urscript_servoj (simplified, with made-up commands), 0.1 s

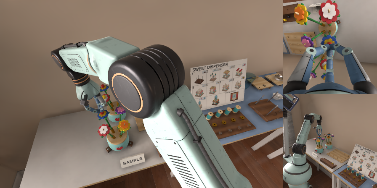R joints -32 35 69 -7 84 -23, 456 265 1057, -18 -18 -97, 52 82 -25, 0, tips 0 -9 147, 7 3 148, -7 3 147. Torso joints 281. Base. Head -16 46. Camera 49 187 1533, 67 -19 -72, -28 -96 0
servoj([-0.5583, 0.6041, 1.2103, -0.1296, 1.4706, -0.4026])
rq_move(255)
set_thumb([0.000, -0.009, 0.147])
set_index([0.007, 0.003, 0.148])
set_middle([-0.007, 0.003, 0.147])
set_torso([0.281])
set_base([0.000, 0.000, 0.0000])
set_head([-0.2824, 0.7989])

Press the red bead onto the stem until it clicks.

servoj([-0.5551, 0.6086, 1.2263, -0.1292, 1.4572, -0.4040])
set_thumb([0.000, 0.003, 0.142])
set_index([-0.007, -0.004, 0.139])
set_middle([0.006, -0.004, 0.140])
set_base([0.000, 0.000, -0.0001])
set_head([-0.2815, 0.7973])
